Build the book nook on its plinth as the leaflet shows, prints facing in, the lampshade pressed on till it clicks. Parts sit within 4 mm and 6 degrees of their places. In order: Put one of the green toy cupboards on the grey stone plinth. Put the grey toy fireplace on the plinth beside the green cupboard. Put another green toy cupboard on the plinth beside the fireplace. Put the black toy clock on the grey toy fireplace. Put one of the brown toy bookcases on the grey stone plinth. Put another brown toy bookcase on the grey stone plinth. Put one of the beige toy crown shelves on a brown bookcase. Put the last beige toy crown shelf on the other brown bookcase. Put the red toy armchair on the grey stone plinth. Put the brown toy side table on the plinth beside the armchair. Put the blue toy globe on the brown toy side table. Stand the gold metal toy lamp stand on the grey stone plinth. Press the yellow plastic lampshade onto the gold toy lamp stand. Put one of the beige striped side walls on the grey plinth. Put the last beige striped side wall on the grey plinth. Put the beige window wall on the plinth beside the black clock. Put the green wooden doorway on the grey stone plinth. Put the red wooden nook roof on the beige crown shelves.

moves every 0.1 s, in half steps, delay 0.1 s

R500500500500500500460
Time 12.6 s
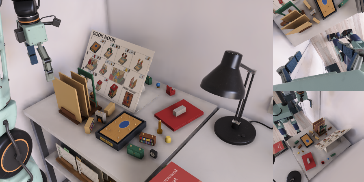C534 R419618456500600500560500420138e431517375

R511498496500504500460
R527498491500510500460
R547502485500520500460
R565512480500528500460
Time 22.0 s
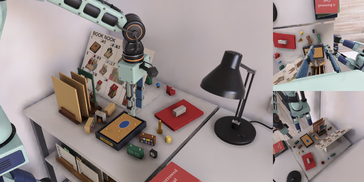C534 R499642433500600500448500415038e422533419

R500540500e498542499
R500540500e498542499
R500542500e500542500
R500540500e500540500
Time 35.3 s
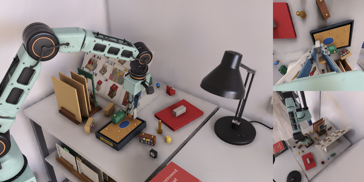C534 R496679478486598511437500422017e432579433

R500510500501500498500
R500508500
R500508500
R500508500
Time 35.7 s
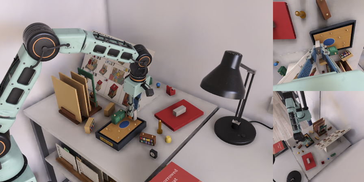C534 R496681478487598512437501422017e433579433

hold
R500502500
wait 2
R500502500500500500535
hold
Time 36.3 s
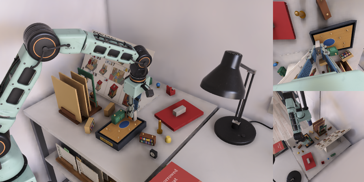C534 R496682478487598512437501422017e433579433

hold
hold
R500500500
hold
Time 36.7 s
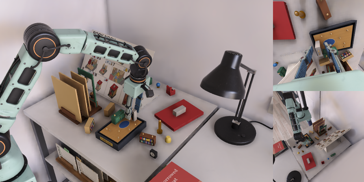C534 R496682478487598512437501422052e433579433

R500490500
R500472500
R500448500502500501500
R502430501504502502500
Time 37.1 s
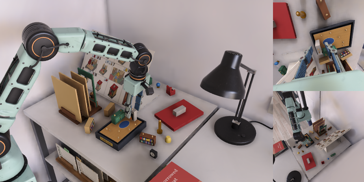C534 R496678478487598512437501422052e432579433

R513418511514502502500
R531420528526502506500
R550434544532504507500
R565460558533510509500
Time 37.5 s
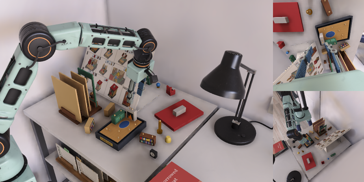C534 R500661482485596525436510424052e431577429

R572484563532518513500
R576502563531526519500
R573512561530530521500
R571516561527530522500
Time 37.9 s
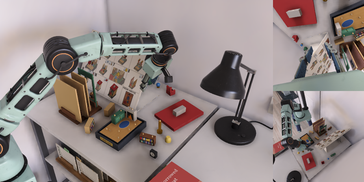C534 R515658495480585548424517437052e446589430

R565522558526530524500
R561534554525528526500
R549542555524526525500
R534548563523524526500
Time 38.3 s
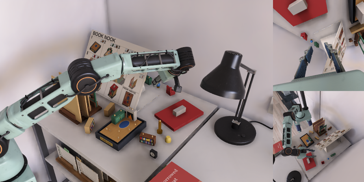C534 R529663507478571567410512457052e460609431

R515544570523522526500
R503546577520522527500
R492544582513522528500
R482546584501522529500
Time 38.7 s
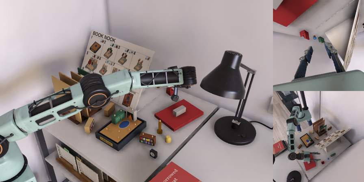C534 R531673522476556579404498473052e466625434

R476542582495516524500
R474534572496510513500
R480526555
R484516539
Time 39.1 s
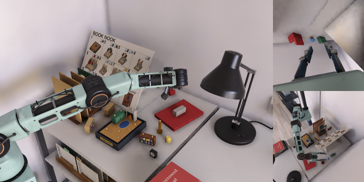C534 R526681539476554581403483483052e465631443

R491510524
hold
hold
hold
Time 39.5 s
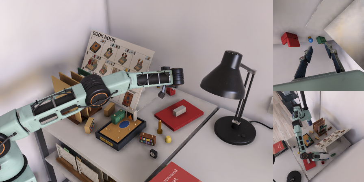C534 R524683543477554581403483483052e464632446

hold
R491508514
R482516529
R475524548
R472528558
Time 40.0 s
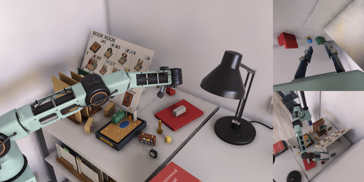C534 R522685546477554581403483483052e463632447

R471528560
R474524554
R482518538500500500500
R488512525
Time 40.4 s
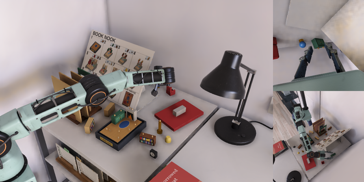C534 R516690558477554581403483483052e461637454

R494504513
R498500504
hold
hold
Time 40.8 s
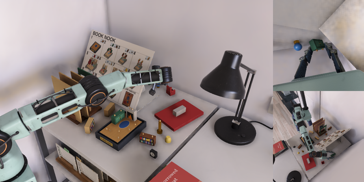C534 R514692562476554581403483483052e460639456

R500500500500500500460
R500500500500500500460
R500500500500500500460
R500500500500500500460
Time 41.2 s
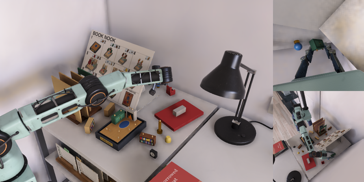C534 R515692562476554581403483483040e460639456

R500502500500500500466
R500502500
R501502498
R506496487
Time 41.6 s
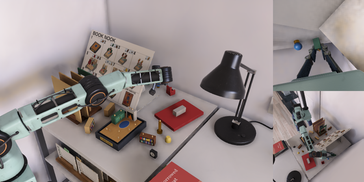C534 R515692562476554581403483483021e460639456

R513490473
R521478457
R528472442
R535466426
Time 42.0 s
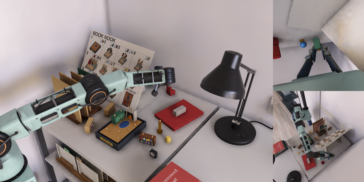C534 R518689555477554581403483483021e461636453

R541462415
R537460409497504496500
R532460406495510493500
R521456406489520495500
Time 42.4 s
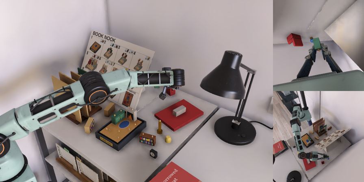C534 R526681536480555581402485486021e464627442

R511458403487530498500
R501458401488534501500
R494460402488534501500
R485462402491536500500
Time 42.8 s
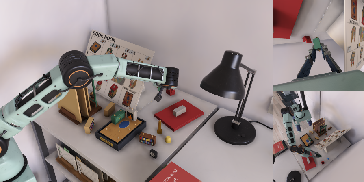C534 R529671515499561579401486509021e456601428

R476462402496536500500
R467468402497536501500
R459476405500536500500
R450488410501534498500
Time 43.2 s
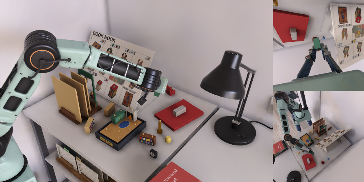C534 R523663493522563575408488537021e437579417

R442502412504534497500
R432518421504528491500
R425534429501522485500
R425548440497514483500
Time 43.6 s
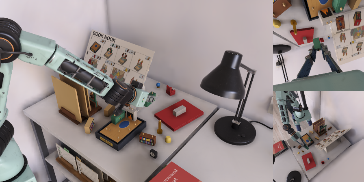C534 R510664475543558569419492558021e417567410

R430554451496508485500
R439554460498504490500
R454546471
R472538484
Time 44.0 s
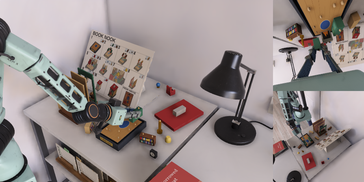C534 R496675465553554565422500563021e409565409

R486530493
R494516499
hold
hold
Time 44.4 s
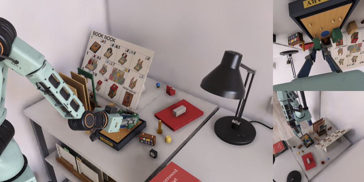C534 R493680463553554565422500563021e413566409

hold
R501504498
R502510496
R502512496
R500510500
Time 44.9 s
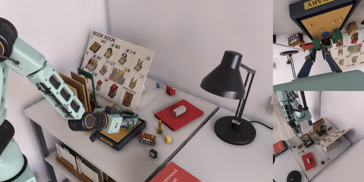C534 R493681463553554565422500563021e414566408

R498508499
R498510499
R500510500
R500508500
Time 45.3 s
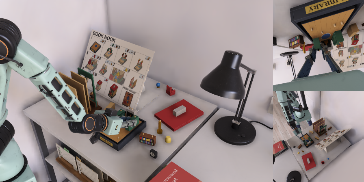C534 R493683463553554565422500563021e416567408

R500504500
hold
hold
R500502500500500500510
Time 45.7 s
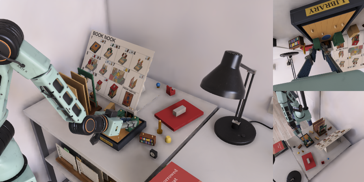C534 R493684463553554565422500563021e417568408

hold
hold
hold
R500490500
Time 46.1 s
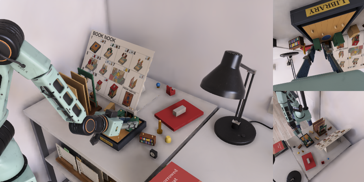C534 R493684463553554565422500563031e418568408

R500472500
R500454500496498498500
R501446498489496499500
R506448496480492499500
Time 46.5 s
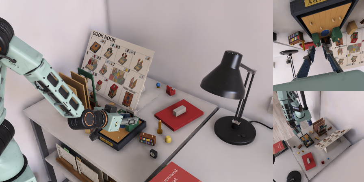C534 R493677463552556565421502562031e411565409

R511458492473484496500
R515466487468480493500
R518472482468478493500
R521476479466476493500
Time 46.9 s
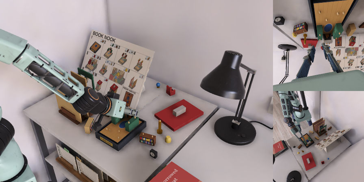C534 R495668460547567558415516550031e399562410

R526484475466474493500
R528490474467472495500
R529496472468470498500
R531500468468470498500
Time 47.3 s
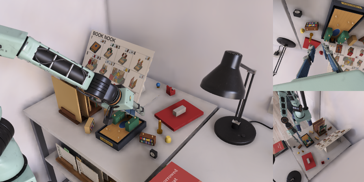C534 R501665455539578548408529527031e400562410

R529504467468468498500
R529508467468466498500
R525514466467466500500
R524520465469464501500
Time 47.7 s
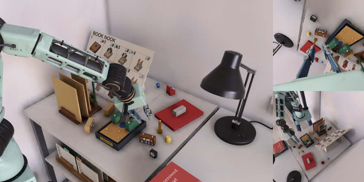C534 R507666448529588537406533496031e408564411

R521524466470464503500
R519528465471462506500e550520497
R516528466471460506500
R517530464472460507500
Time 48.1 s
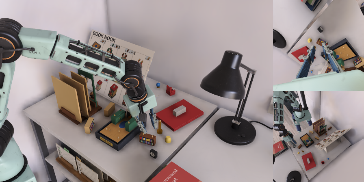C534 R511671440518596523411525463031e418568411

R516534468473458509500
R515538469474458512500
R510540474476458513500
R507540481481464511500
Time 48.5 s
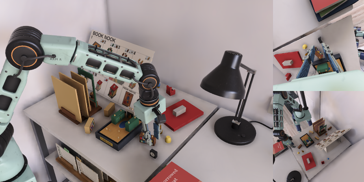C534 R515679433505600507426508433031e430574412

R505536489490480506500
R502526496495492502500
hold
hold
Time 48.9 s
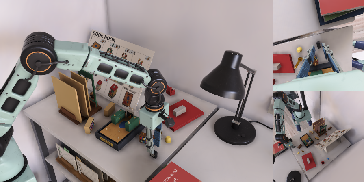C534 R515686431500600500436500423031e437579414

hold
hold
R500512500500502500500
R498526499500504500500
R498534499
